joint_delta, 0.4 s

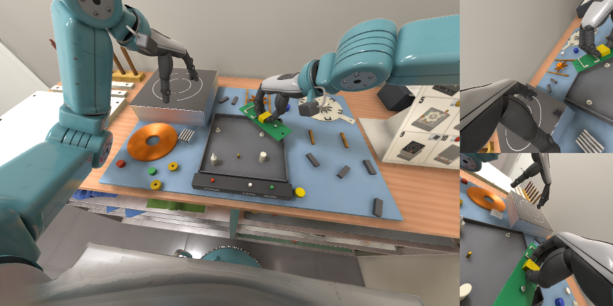R joints 128 36 -114 116 77 -38 45, 506 -46 104, 8 9 -99, 69 71 12, 15, tips 15 33 124, 24 63 125, 7 63 125. L joints 68 26 -21 114 48 -115 22, 530 190 154, 0 0 -100, -94 34 0, 96, tips 15 12 123, 24 -106 124, 6 -106 125. Torso joints 237. Base. Camera 169 9 390, 57 7 -82, 13 -99 0

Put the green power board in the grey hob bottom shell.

R443470530418702551160485t501516495i499492498m499491496 L499500500500500501500500t500500500i500500500m500500500 B500500500
